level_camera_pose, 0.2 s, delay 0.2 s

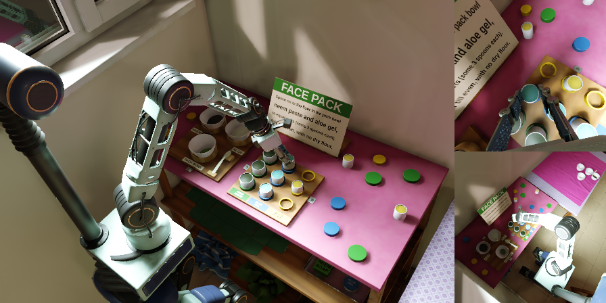R 62 1091 983, 41 91 7, 19 -1 -98, 41. Base. Camera 1146, -10 72 69, 99 13 0
R516773496541591507519499402041 B500500500

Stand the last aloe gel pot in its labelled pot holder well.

R516777495541591507519499402051
